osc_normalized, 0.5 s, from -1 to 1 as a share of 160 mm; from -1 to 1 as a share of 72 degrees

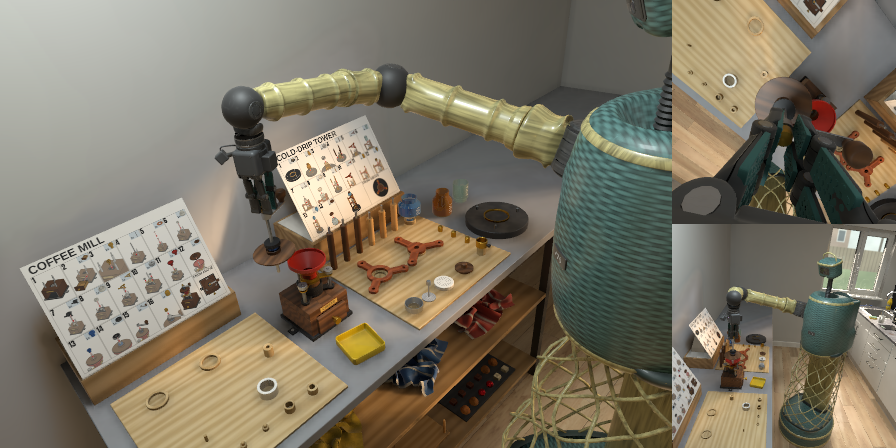R 812 -188 425, 0 -1 -100, -36 -93 1, 13. Base. Camera 585 813 968, 6 -85 -52, -99 0 -11

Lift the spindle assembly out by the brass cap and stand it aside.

[0.284, 0.342, -0.342, -0.004, 0.002, 0.270, 0.99, 0.000, 0.000, 0.000]
